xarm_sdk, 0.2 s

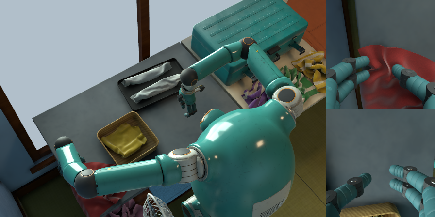R 340 0 914, -4 0 -100, -100 1 4, 26, tips 0 -22 145, 12 21 146, -12 21 147. L 386 554 815, 1 2 -100, -4 -100 -2, 32, tips 0 25 145, 12 -24 147, -12 -24 147. Base. Camera -393 620 2466, 43 -29 -85, -53 -85 2
right.set_servo_cartesian([340.1, 0.3, 913.6, 177.7, 0.2, -90.9])
right.set_gripper_position(174)
right.move_thumb(0.0, -22.0, 145.3)
right.move_index(11.5, 20.9, 146.4)
right.move_middle(-11.5, 20.9, 146.8)
left.set_servo_cartesian([385.8, 553.9, 814.9, -179.0, -0.3, -2.0])
left.set_gripper_position(213)
left.move_thumb(0.0, 24.9, 145.3)
left.move_index(11.5, -23.9, 146.9)
left.move_middle(-11.5, -23.6, 146.9)
base.move(0.0, 0.0, 0.0)

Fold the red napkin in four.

right.set_gripper_position(177)
right.move_thumb(0.0, -22.5, 145.7)
right.move_index(11.5, 21.2, 146.2)
right.move_middle(-11.5, 21.3, 147.1)
left.set_servo_cartesian([386.1, 554.7, 806.8, -179.0, -0.4, -0.9])
left.set_gripper_position(210)
left.move_thumb(0.0, 24.6, 144.8)
left.move_index(11.5, -23.8, 147.0)
left.move_middle(-11.5, -23.5, 147.0)
base.move(-0.1, -0.1, 0.0)
